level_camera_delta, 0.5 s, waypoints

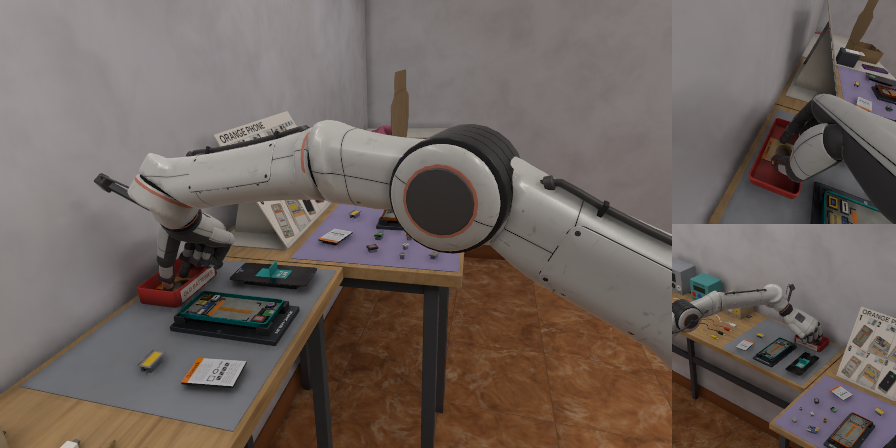R -329 381 771, -40 91 13, 29 -1 96, 13, tips 22 44 176, 22 94 178, 9 64 88, -14 61 79, -31 60 72. Camera 409, -2 35 94, 100 5 0

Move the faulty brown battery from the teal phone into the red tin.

R501502501500500500487t501509497i501491498m500500501r500500499l501500500
